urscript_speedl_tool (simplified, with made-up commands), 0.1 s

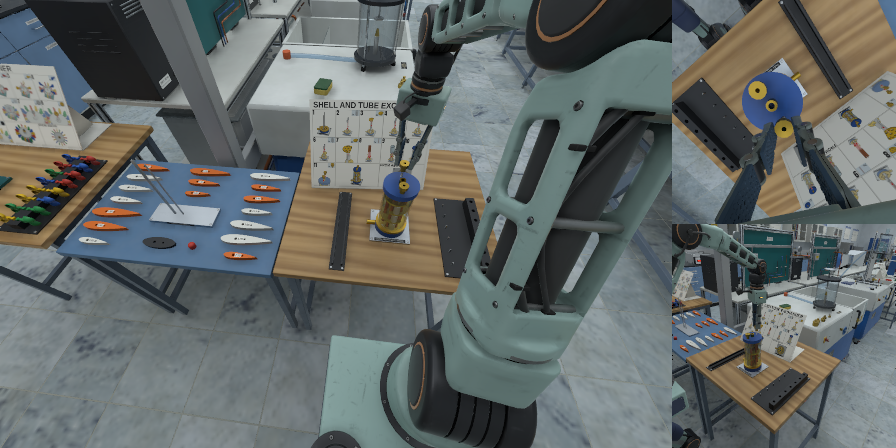R 183 438 527, 0 100 0, -88 0 47, 25. Base. Camera 704, 0 81 59, 100 0 0

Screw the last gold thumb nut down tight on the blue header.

speedl(in_tool([0.000, 0.000, 0.016, 0.00, 0.00, 0.00]), a=5)
rq_move(230)
set_base([0.000, 0.000, 0.00])
